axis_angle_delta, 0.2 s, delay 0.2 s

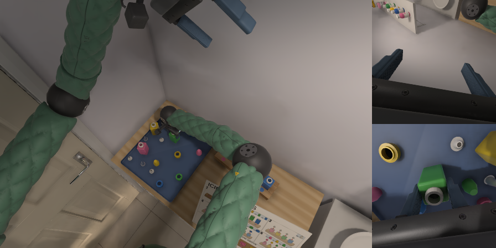R 838 -45 73, 0 0 -100, 41 91 0, 43. L 659 -281 913, 0 -75 -67, 42 61 -68, 110. Base. Camera 335 -315 1169, 46 17 -87, 25 -97 -6

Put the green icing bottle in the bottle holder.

right position: -1.2 -4.6 5.0; rotation: 0.08 -0.23 -0.97 0.2; gripper: 3.2
left position: 0.0 0.0 0.0
base: 0.0 0.0 0.0
